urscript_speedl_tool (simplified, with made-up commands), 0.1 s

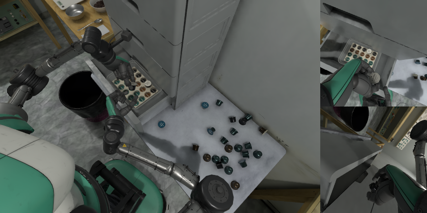R -134 607 339, 58 20 79, -81 21 54, 22, tips 15 21 124, 15 73 125, 7 43 74, -10 40 66, -22 39 60. L -127 589 378, 34 72 -61, -10 -61 -78, 13, tips 15 -28 123, 16 -67 125, 6 -45 62, -10 -43 56, -22 -42 51. Base. Camera 850, -2 90 43, 100 3 0

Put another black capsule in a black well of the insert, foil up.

right: speedl(in_tool([0.000, 0.000, 0.000, 0.00, 0.00, 0.00]), a=5)
right: rq_move(196)
right: set_thumb([0.000, 0.000, 0.000])
right: set_index([0.000, 0.000, 0.000])
right: set_middle([0.000, 0.000, 0.000])
right: set_ring([0.000, 0.000, 0.000])
right: set_little([0.000, 0.000, 0.000])
left: speedl(in_tool([-0.030, -0.160, 0.030, 0.46, 0.15, 0.10]), a=5)
left: rq_move(255)
left: set_thumb([0.000, 0.000, 0.000])
left: set_index([0.000, 0.000, 0.000])
left: set_middle([0.000, 0.000, 0.000])
left: set_ring([0.000, 0.000, 0.000])
left: set_little([0.000, 0.000, 0.000])
set_base([0.000, 0.000, 0.00])
